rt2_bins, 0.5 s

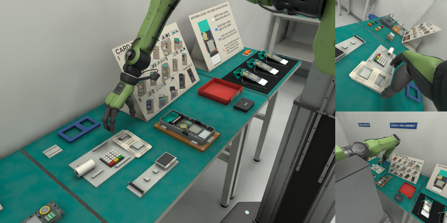R 384 -521 899, 1 -1 -100, 100 8 0, 84, tips 15 -3 125, 24 96 126, 6 96 125, -10 40 66. Base. Camera 791 93 1443, -59 -57 -57, -70 71 0

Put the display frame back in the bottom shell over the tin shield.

0 128 128 109 128 128 128 32 128 128 128 128 128 128 128 128 128 128 128 128 128 128 128
